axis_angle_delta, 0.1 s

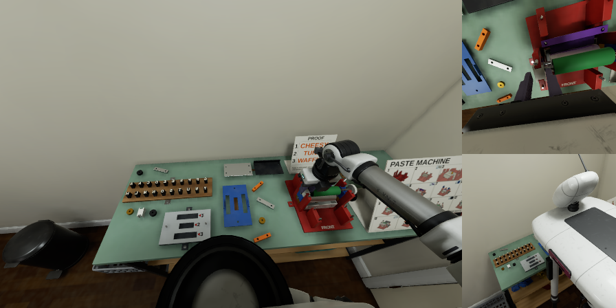R 530 -320 133, 10 0 -100, 1 -100 0, 27. Base. Camera 250 -6 656, 68 -5 -73, -8 -100 0

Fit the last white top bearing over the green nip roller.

position: 0.6 2.6 1.5
base: 0.0 0.0 0.0
